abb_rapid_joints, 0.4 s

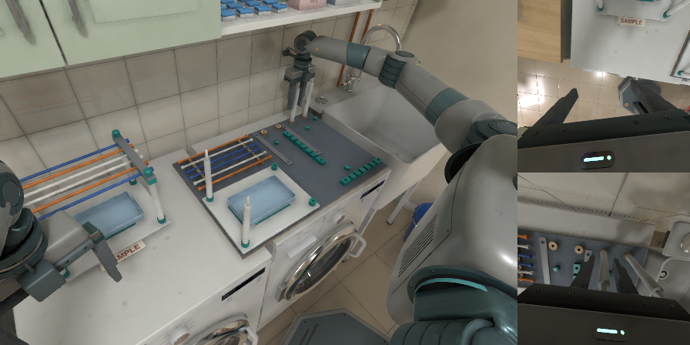R joints 85 54 -84 60 -93 90 23, 687 -568 108, 0 1 -100, -31 -95 0, 43. L joints 115 67 -102 107 -78 98 -140, 532 434 265, 0 0 -100, 0 -100 0, 128. Torso joints 729. Base. Camera 232 421 736, 37 -61 -70, -81 -58 7
T_ROB_R: MoveAbsJ [84.7,54.5,-84.1,60.1,-93.1,89.6,23.2], vmax, fine, tool0;
T_ROB_R: g_MoveTo 43.4;
T_ROB_L: MoveAbsJ [114.8,67.0,-101.5,106.7,-77.6,98.0,-140.3], vmax, fine, tool0;
T_ROB_L: g_MoveTo 128.0;
Set_torso [729.2];
Set_base [0.0,0.0,0.0];

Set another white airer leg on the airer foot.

T_ROB_R: MoveAbsJ [84.7,54.5,-84.2,60.4,-93.4,89.5,23.5], vmax, fine, tool0;
T_ROB_R: g_MoveTo 12.3;
T_ROB_L: MoveAbsJ [114.8,67.0,-101.5,106.7,-77.6,98.0,-140.4], vmax, fine, tool0;
Set_base [-0.1,-0.1,0.0];
